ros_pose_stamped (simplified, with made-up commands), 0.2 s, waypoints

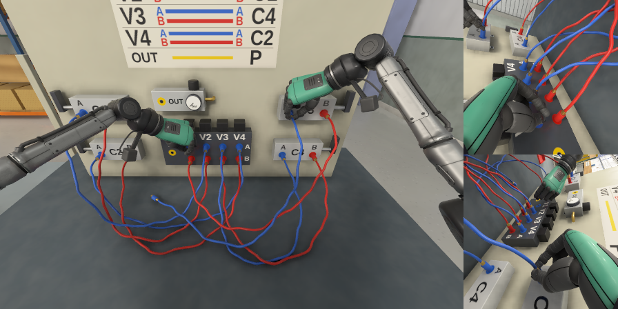R 661 -172 286, 57 0 -82, 0 100 0, 0, tips 16 38 124, 16 55 125, 7 45 63, -10 43 56, -22 41 51. L 657 144 169, 54 2 -84, -4 100 0, 0, tips 9 -45 124, 21 -47 123, 6 -44 68, -10 -41 61, -21 -40 55. Base. Head 0 28. Camera 135 0 497, 84 0 -55, 0 -100 0
right_pose: {position: {x: 0.6606, y: -0.1720, z: 0.2856}, orientation: {x: 0.000, y: 0.955, z: 0.003, w: 0.296}}
right_gripper: {position: 0.0000}
right_thumb: {thumb_x: 0.0159, thumb_y: 0.0384, thumb_z: 0.1240}
right_index: {index_x: 0.0161, index_y: 0.0551, index_z: 0.1255}
right_middle: {middle_x: 0.0066, middle_y: 0.0449, middle_z: 0.0627}
right_ring: {ring_x: -0.0104, ring_y: 0.0428, ring_z: 0.0557}
right_little: {little_x: -0.0219, little_y: 0.0414, little_z: 0.0510}
left_pose: {position: {x: 0.6568, y: 0.1445, z: 0.1692}, orientation: {x: -0.019, y: 0.959, z: 0.007, w: 0.284}}
left_gripper: {position: 0.0000}
left_thumb: {thumb_x: 0.0092, thumb_y: -0.0450, thumb_z: 0.1237}
left_index: {index_x: 0.0207, index_y: -0.0474, index_z: 0.1228}
left_middle: {middle_x: 0.0063, middle_y: -0.0442, middle_z: 0.0676}
left_ring: {ring_x: -0.0096, ring_y: -0.0414, ring_z: 0.0607}
left_little: {little_x: -0.0211, little_y: -0.0403, little_z: 0.0547}
base: {forward: 0.0000, left: 0.0000, turn_left: 0.000}
head: {pan: 0.001, tilt: 0.481}

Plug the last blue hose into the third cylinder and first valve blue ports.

right_pose: {position: {x: 0.6506, y: -0.1720, z: 0.3056}, orientation: {x: -0.003, y: 0.955, z: 0.003, w: 0.295}}
right_gripper: {position: 0.0060}
right_thumb: {thumb_x: 0.0148, thumb_y: 0.0291, thumb_z: 0.1240}
right_index: {index_x: 0.0151, index_y: 0.0644, index_z: 0.1255}
right_middle: {middle_x: 0.0066, middle_y: 0.0426, middle_z: 0.0720}
right_ring: {ring_x: -0.0103, ring_y: 0.0407, ring_z: 0.0633}
right_little: {little_x: -0.0210, little_y: 0.0394, little_z: 0.0576}
left_pose: {position: {x: 0.6518, y: 0.1445, z: 0.1842}, orientation: {x: -0.014, y: 0.959, z: 0.005, w: 0.282}}
left_gripper: {position: 0.0101}
left_thumb: {thumb_x: 0.0113, thumb_y: -0.0286, thumb_z: 0.1257}
left_index: {index_x: 0.0204, index_y: -0.0654, index_z: 0.1247}
left_middle: {middle_x: 0.0063, middle_y: -0.0435, middle_z: 0.0736}
left_ring: {ring_x: -0.0096, ring_y: -0.0404, ring_z: 0.0648}
left_little: {little_x: -0.0211, little_y: -0.0403, little_z: 0.0562}
base: {forward: 0.0001, left: -0.0001, turn_left: 0.000}
head: {pan: -0.004, tilt: 0.481}
